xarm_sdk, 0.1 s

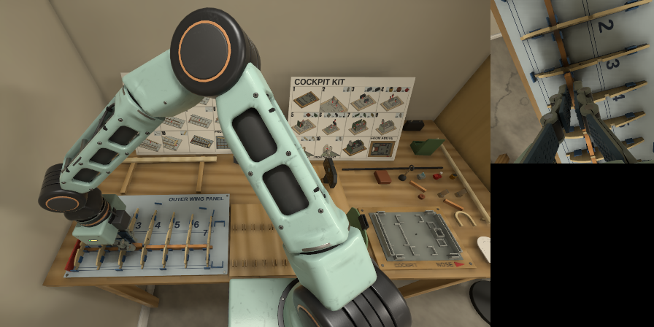R 216 449 914, 0 0 -100, 100 0 0, 7. Base. Head -1 52. Camera -4 134 1536, 62 -1 -78, -1 -100 0
arm.set_servo_cartesian([216.0, 448.9, 913.9, 179.9, 0.0, 90.2])
arm.set_gripper_position(41)
base.move(0.0, 0.0, 0.0)
head.move(-0.6, 51.5)

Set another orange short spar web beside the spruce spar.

arm.set_servo_cartesian([216.0, 448.9, 907.9, 179.9, 0.0, 90.2])
arm.set_gripper_position(0)
base.move(-0.1, 0.0, 0.0)
